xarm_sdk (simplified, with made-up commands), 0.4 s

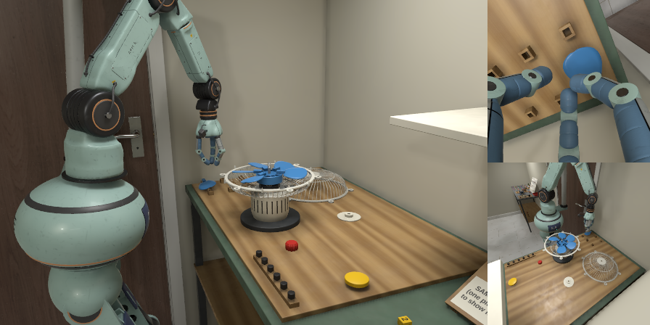R 346 224 125, -1 -2 -100, -51 86 -1, 15, tips 0 -27 146, 8 5 146, -8 5 146. Base. Camera 18 -1115 494, 31 91 -27, 94 -33 -3
arm.set_servo_cartesian([345.7, 224.5, 125.1, -179.3, -1.2, -149.3])
arm.set_gripper_position(90)
arm.move_thumb(0.0, -26.9, 146.4)
arm.move_index(8.5, 5.0, 146.1)
arm.move_middle(-8.4, 5.1, 146.5)
base.move(0.0, 0.0, 0.0)

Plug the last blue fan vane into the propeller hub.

arm.set_servo_cartesian([326.6, 286.0, 76.1, -180.4, -0.2, -101.6])
arm.set_gripper_position(91)
arm.move_thumb(0.0, -27.2, 147.1)
arm.move_index(8.5, 5.2, 146.1)
arm.move_middle(-8.4, 5.2, 146.4)
